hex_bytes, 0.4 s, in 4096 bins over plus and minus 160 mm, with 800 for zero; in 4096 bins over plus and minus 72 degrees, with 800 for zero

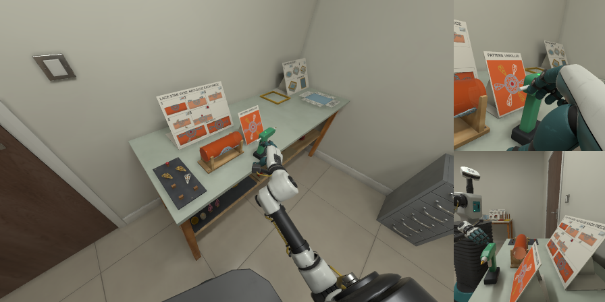R 158 463 487, -31 65 69, 37 -59 72, 76, tips 15 1 124, 21 92 125, 4 93 125, -13 92 122, -27 91 108. Base. Camera 595, 2 68 74, 100 -3 0

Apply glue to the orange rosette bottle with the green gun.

5AABD098382F9DFB9A3A57FF7F28017FF803810800800800800800800800800800800800800
